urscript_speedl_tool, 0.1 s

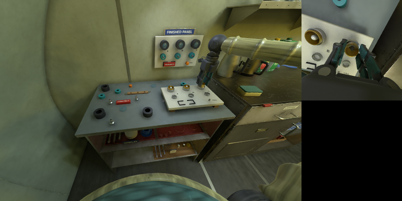R 353 345 601, 0 100 0, 99 0 15, 37. Base. Head -8 40. Camera 437, 0 64 76, 100 0 0

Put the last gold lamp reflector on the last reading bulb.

speedl(in_tool([0.001, -0.004, 0.026, 0.00, 0.00, 0.00]), a=5)
rq_move(177)
set_base([0.000, 0.000, 0.00])
set_head([0.00, 0.00])
